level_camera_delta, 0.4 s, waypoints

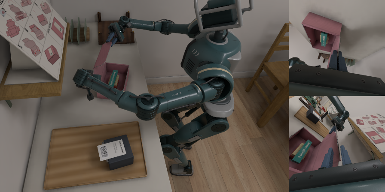R -156 719 1047, -32 10 -94, -40 -92 3, 23. L -217 781 793, 3 74 67, -100 3 1, 2. Base. Camera 953, 4 74 67, 100 -6 0

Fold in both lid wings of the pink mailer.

R500499504500500500504 L500500500500500500501 B500500500
